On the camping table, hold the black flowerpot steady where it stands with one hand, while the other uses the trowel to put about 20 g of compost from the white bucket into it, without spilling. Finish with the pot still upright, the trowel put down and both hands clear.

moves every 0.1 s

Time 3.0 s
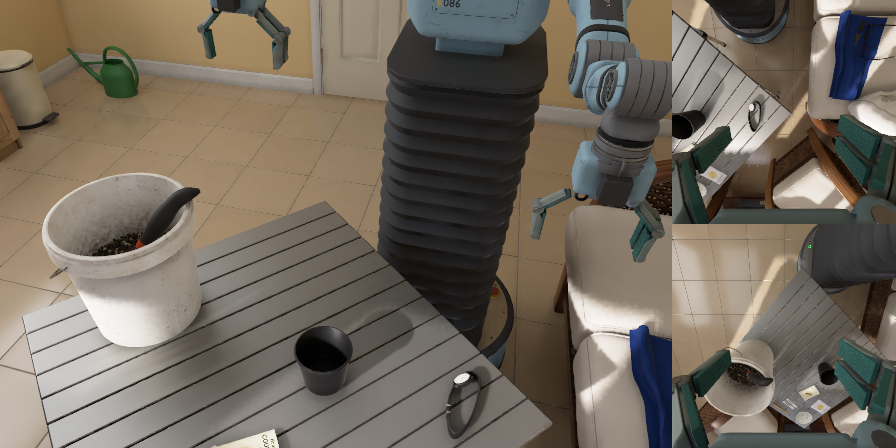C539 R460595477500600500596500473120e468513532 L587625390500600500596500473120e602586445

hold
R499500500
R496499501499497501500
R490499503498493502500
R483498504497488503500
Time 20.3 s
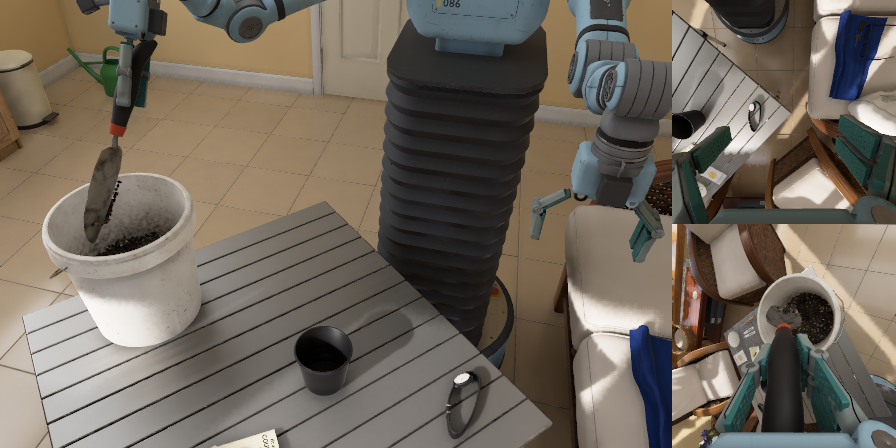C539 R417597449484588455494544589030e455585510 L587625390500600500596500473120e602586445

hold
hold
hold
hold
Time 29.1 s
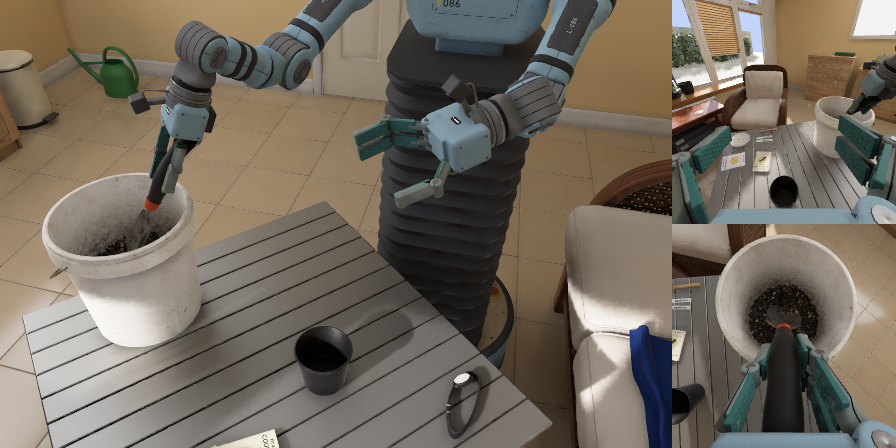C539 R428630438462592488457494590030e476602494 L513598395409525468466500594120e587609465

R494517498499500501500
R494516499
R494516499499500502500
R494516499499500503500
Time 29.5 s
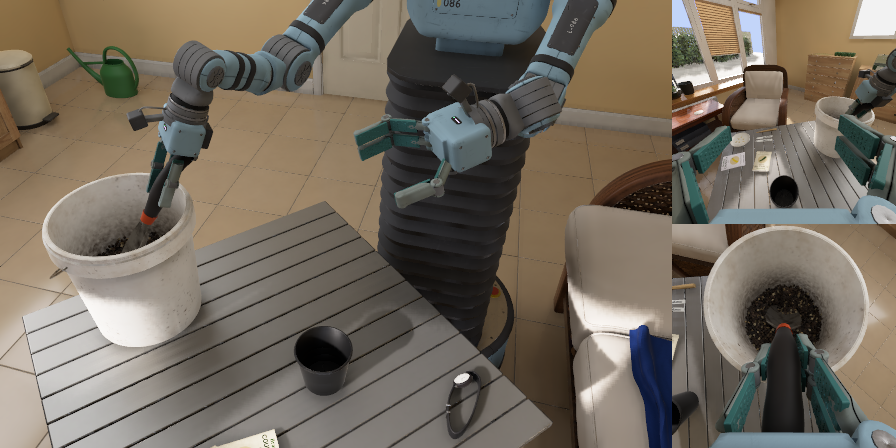C539 R425637437460591487457494590030e476603495 L514598395409525468466500594120e587609465

R495515498499500504500
R496513498499500503500
R496509499499500503500
R497506500
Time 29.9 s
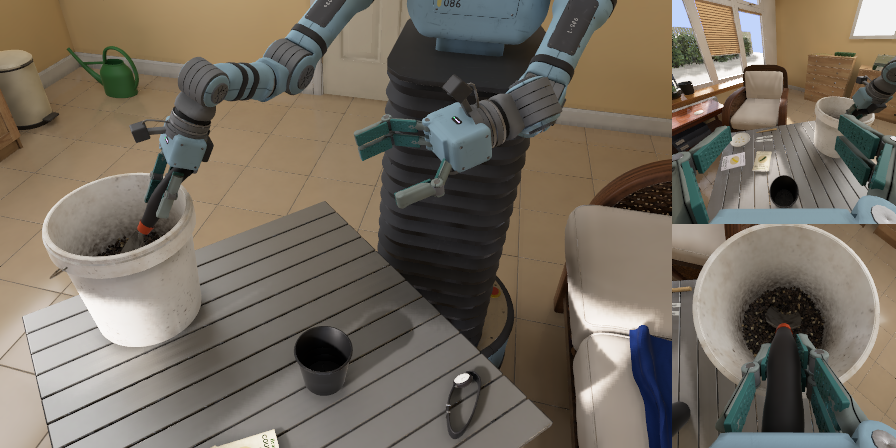C539 R424641437456589485457494590030e477605496 L514598395409525468466500594120e587609465

R498503500
R498501500500500501500
hold
hold
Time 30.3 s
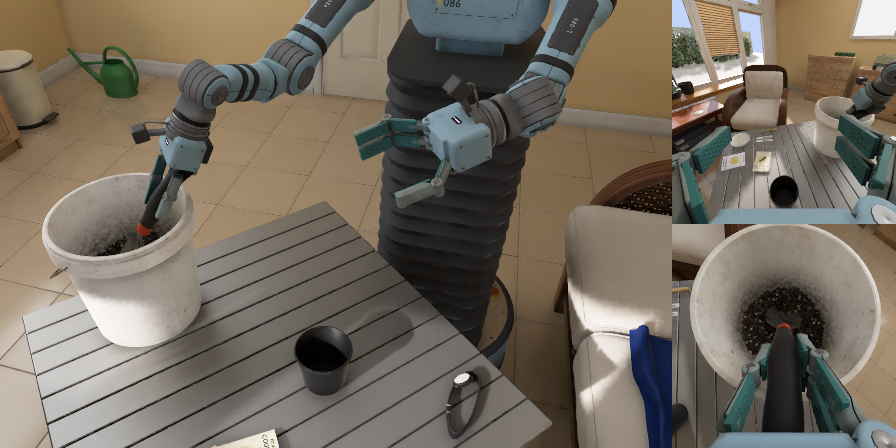C539 R423642437456589485457494590030e477606496 L514598395409525468466500594120e587609465

hold
hold
hold
hold
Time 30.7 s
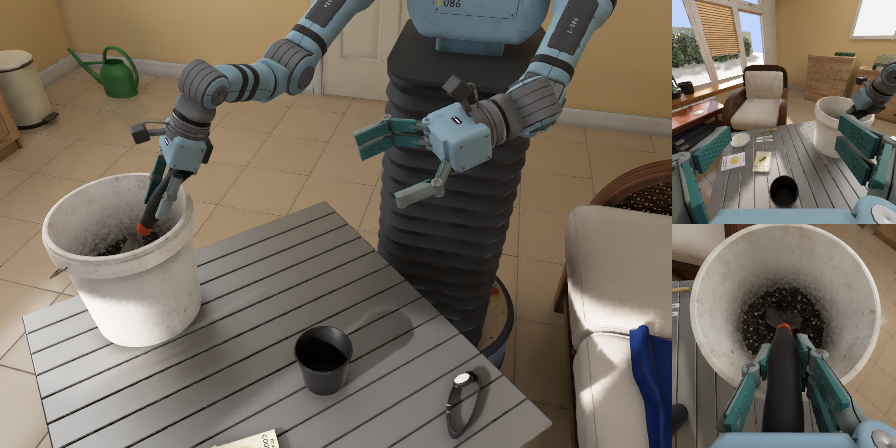C539 R423642437456589485457494590030e477606496 L514598395409525468466500594120e587609465

hold
hold
R500498500
R500495500
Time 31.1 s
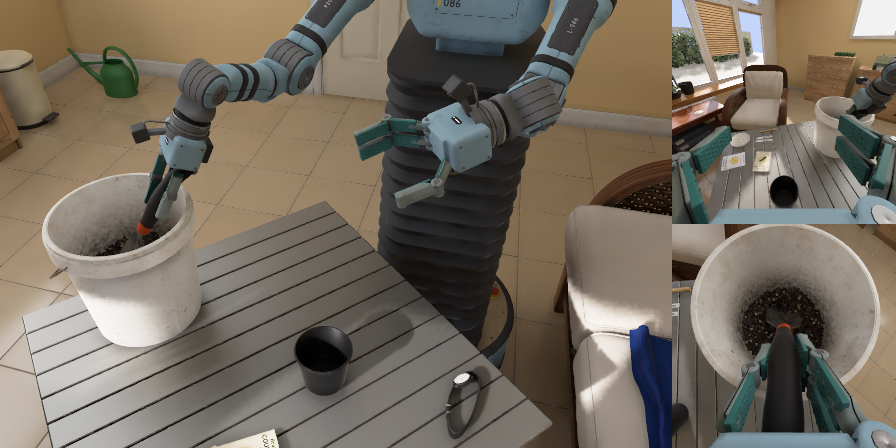C539 R424641437456589485457494590030e477606496 L514598395409525468466500594120e587609465

R501490500
R501486500499500502500
R501483501
R501481502
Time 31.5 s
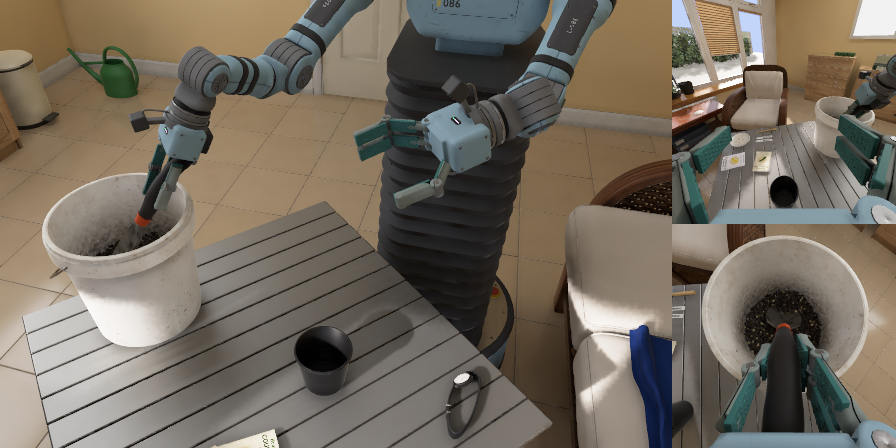C539 R424636437455588485457494590030e476605496 L513598395409525468466500594120e587609465

R501479502497501500500
R501478503496502499500
R500476504495503498500
R498475505494503497500
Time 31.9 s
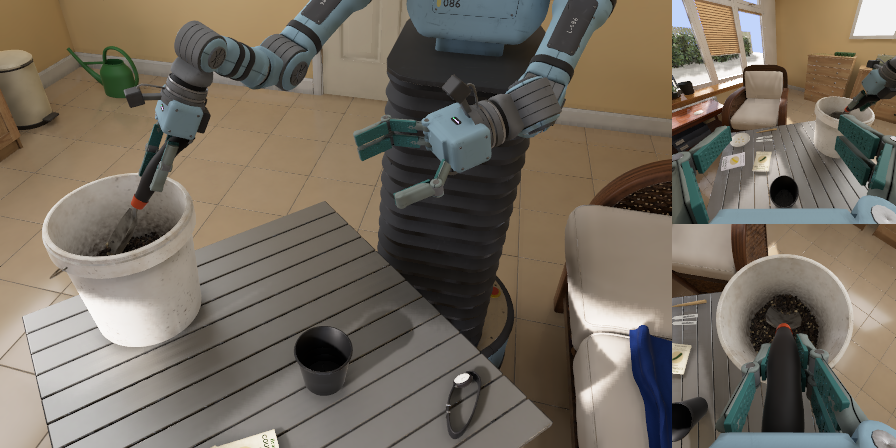C539 R424627438457588481460500591030e474604497 L514598395409525468467500594120e587609465

R497475505493503495500
R496473506492504494500
R496472507492504493500
R495471507491504493500
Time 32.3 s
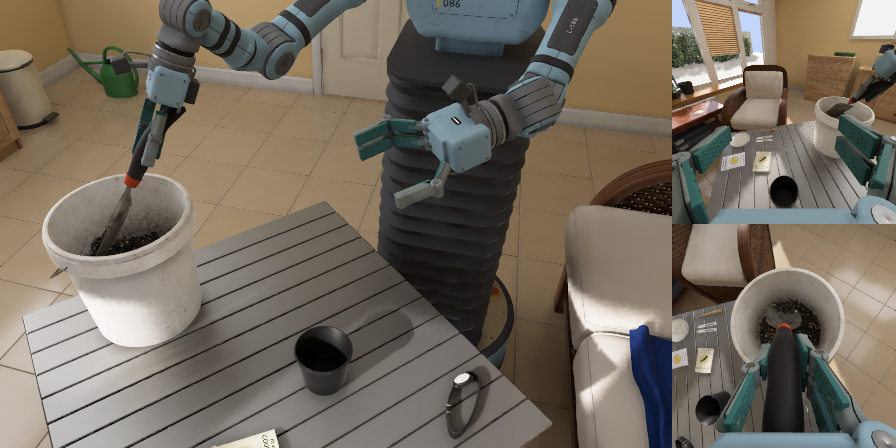C539 R422616441464589473465514593030e468599500 L514598395409525468467500594120e587609465

R494472507491504492500
R494471508491504491500
R493471508491504490500
R492472507492504491500
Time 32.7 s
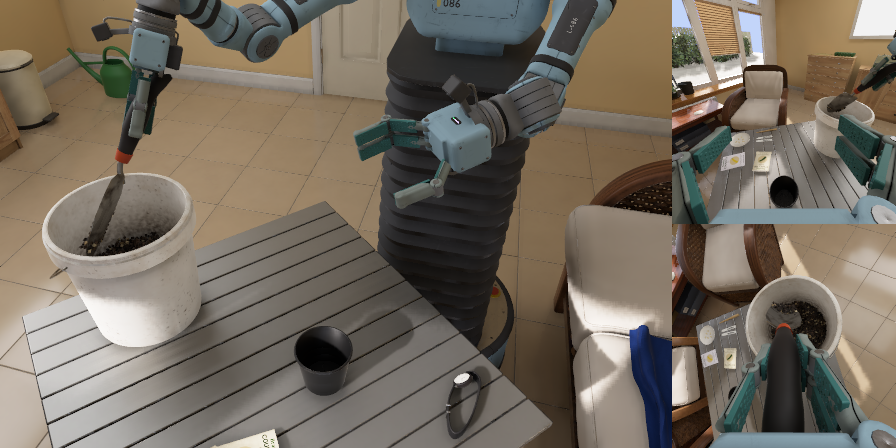C539 R419605443474589464473529592030e461592504 L514598395409525468467500594120e587609465

R493475505493504491500
R494478504494504492500
R495483503496503495500
R497488502497502497500
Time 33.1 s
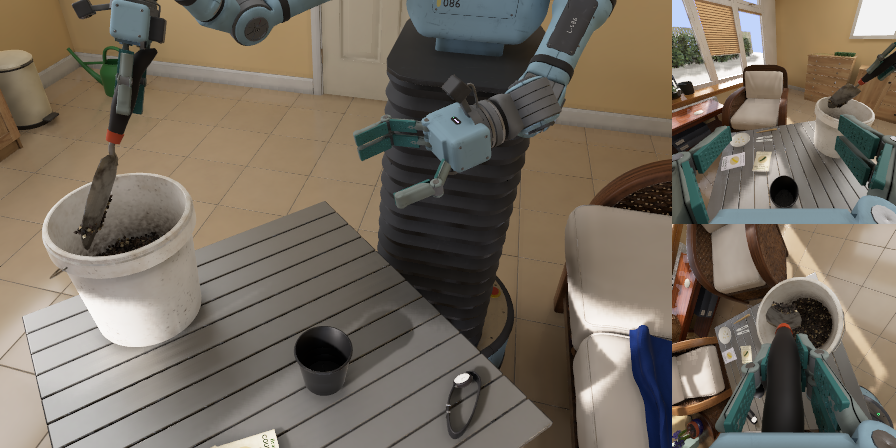C539 R417597445481589459481538591030e458584505 L514598395409525468466500594120e587609465

R499494501
hold
hold
hold
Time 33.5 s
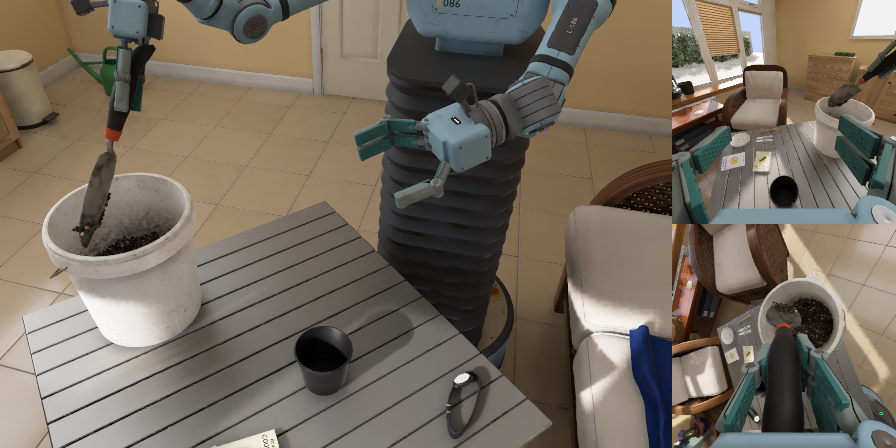C539 R416597445482589458482539590030e457583505 L514598395409525468466500594120e587609465

hold
hold
hold
hold
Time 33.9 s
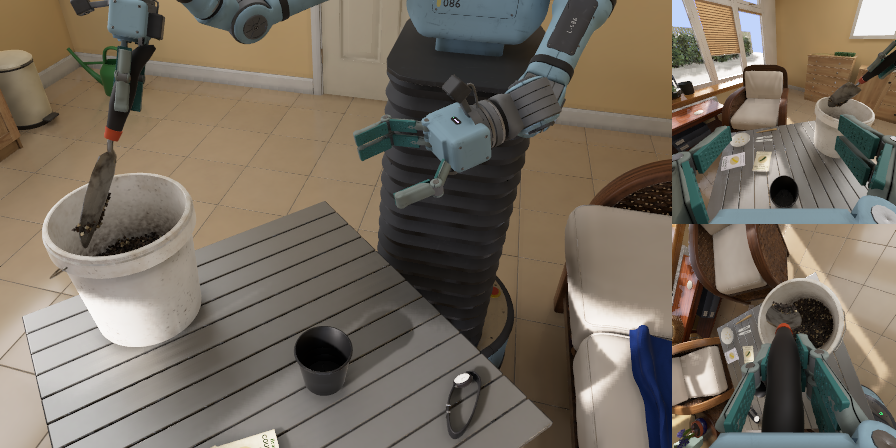C539 R416597445482589458482539590030e457583505 L514598395409525468466500594120e587609465

hold
hold
hold
R501499502
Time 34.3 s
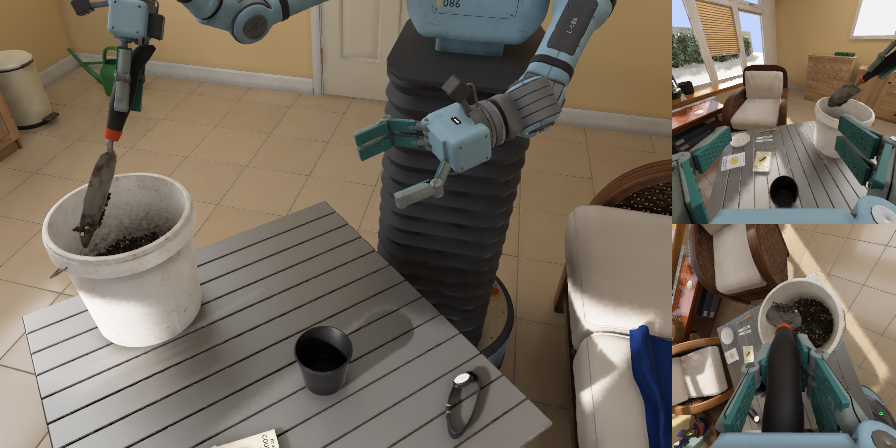C539 R416597445482589458482539590030e457583505 L514598395409525468466500594120e587609465

R501499504499498502500
R500499507499497503500
R501499510499495504500
R501499512498494505500
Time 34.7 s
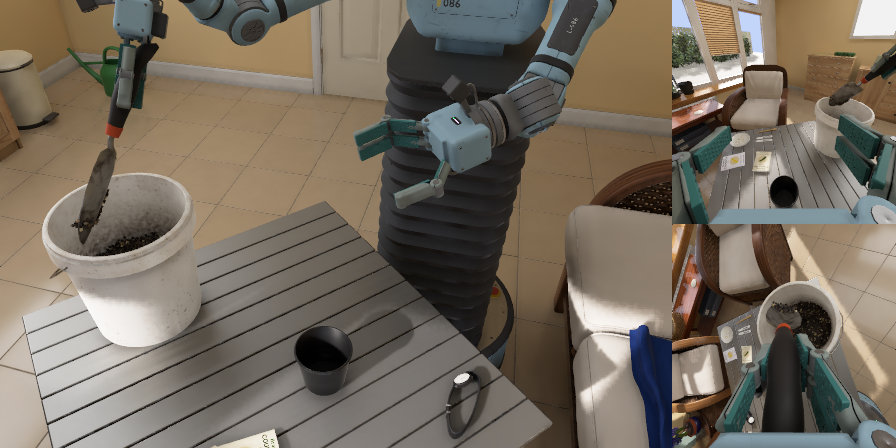C539 R416596448479587455475539588030e456586509 L514598395409525468467500594120e587609465

R503498512498493506500
R505497511498492506500
R507495509498490506500
R510493507498490505500
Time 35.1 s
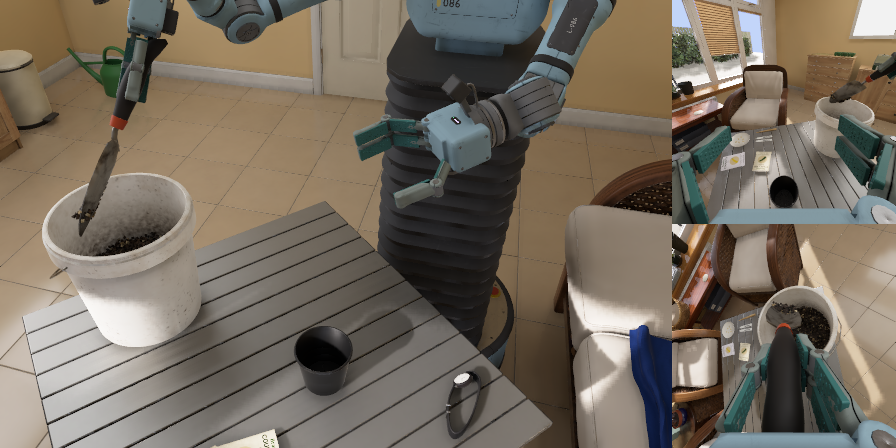C539 R418595452477583450461539583030e452589519 L513598395409525468467500594120e587609465

R513491504497489506500
R517489500497489506500
R519486497496488505500
R522484493496488504500
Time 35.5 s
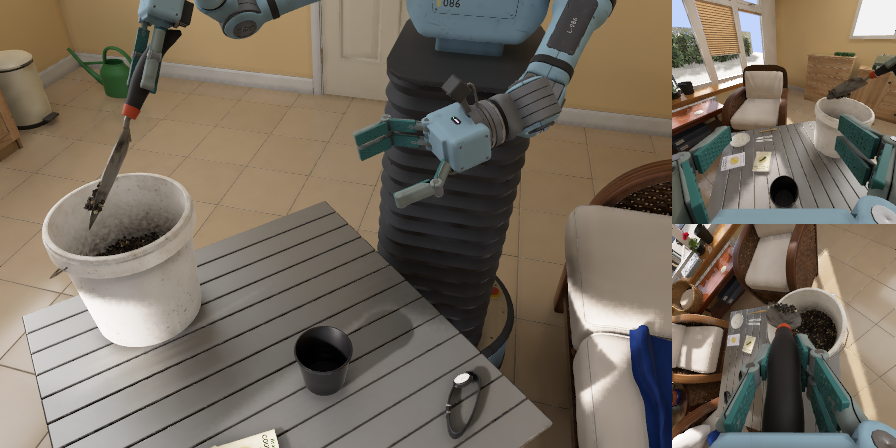C539 R424591452478579443448539576030e451588525 L513598395409525468467500594120e587609465

R525482491495487504500
R527481489495487504500
R528481489495487504500
R529480488495486504500
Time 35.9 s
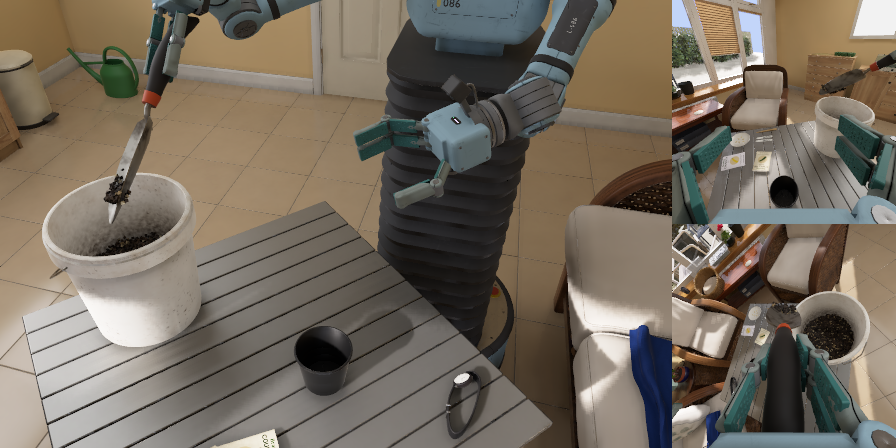C539 R436583448484574434431540561030e451588523 L513598395409525468466500594120e587609465

R530481487494486503500
R531482487494487502500
R532483488493487502500
R532483490493486502500
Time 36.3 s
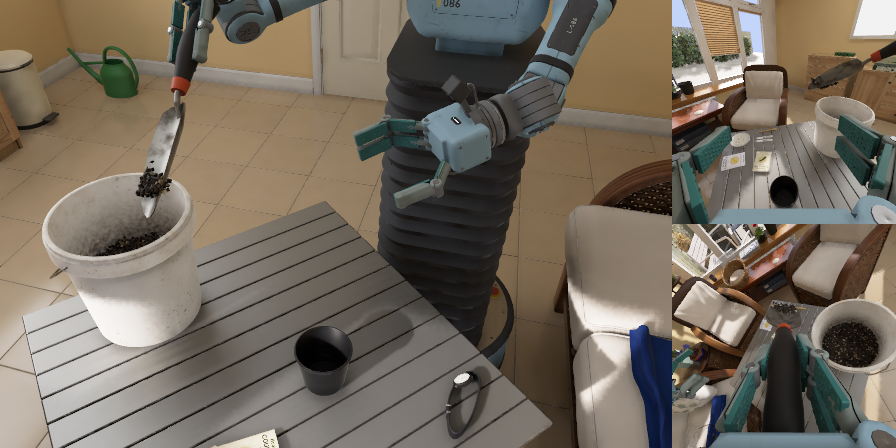C539 R448577443494567426420541544030e453588518 L514598395409525467466500594120e587609465

R533485491493486502500
R533486492493487502500
R534488493493487501500
R534489493493487501500
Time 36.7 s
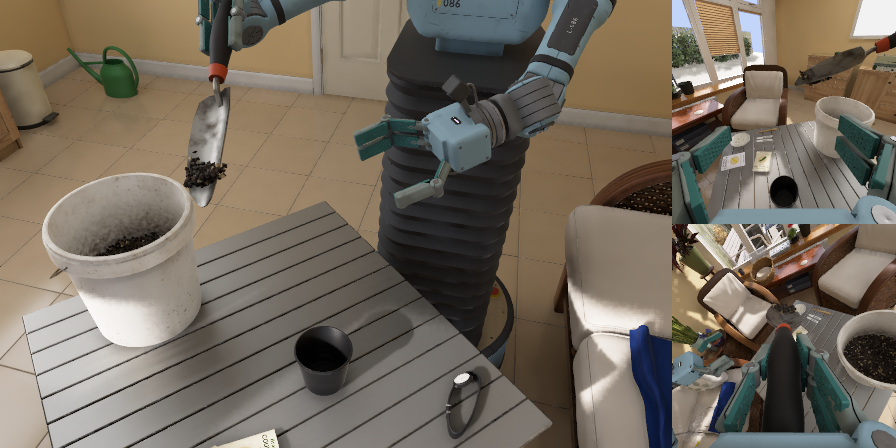C539 R461572440506561421413542525030e454589515 L514598395409525468466500594120e587609465

R534490494492487500500
R535491494492486500500
R534492494492487500500
R533493494493487499500
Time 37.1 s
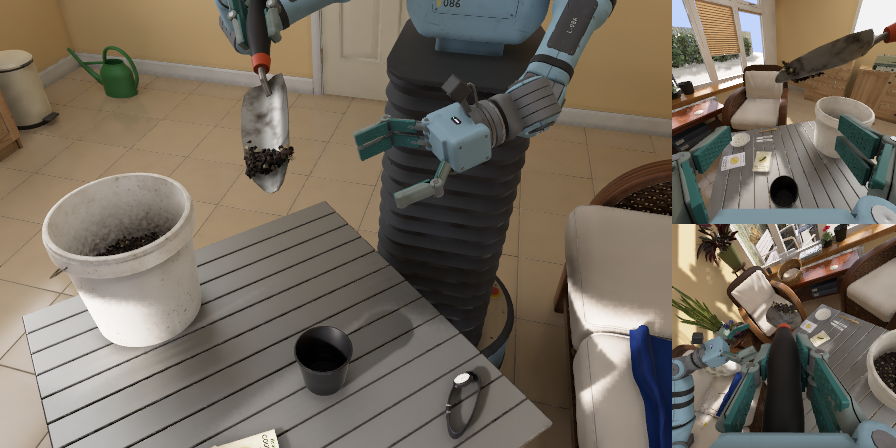C539 R475568438520552417410543505030e456591512 L514598395409525467466500594120e587609465

R531494494493488499500
R527494494494490499500
R523495495495492499500
R517496496496494499500
